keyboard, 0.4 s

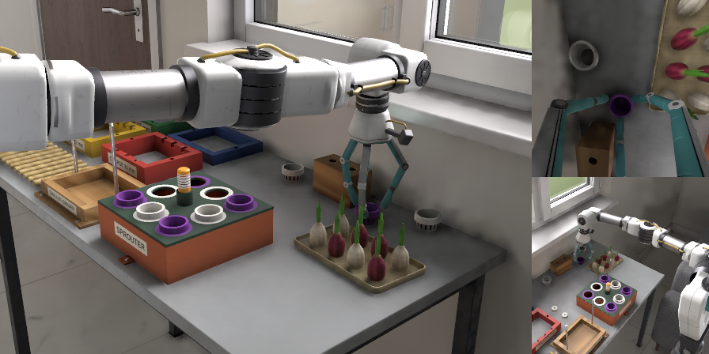R 202 569 1240, 4 100 8, -98 5 -18, 51, tips 0 -32 199, 28 16 200, -27 16 200. Base. Camera 605, 0 38 92, 100 0 0

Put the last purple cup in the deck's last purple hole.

> f1 x19 thumb 0 5 -1 index -7 -4 -2 middle 7 -4 -2
